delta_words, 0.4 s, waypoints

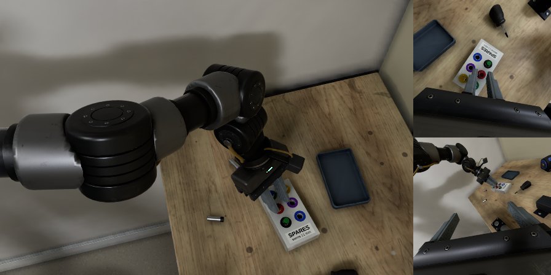R -33 637 -48, 8 30 95, 92 35 -19, 110. L 79 791 301, 34 88 -34, -72 0 -70, 21. Camera 855, -7 87 50, 100 8 0

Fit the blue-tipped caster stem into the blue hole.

R right 0 L left 10 up 5 away 24 tipaway 1 ccw 4 tipleft 1
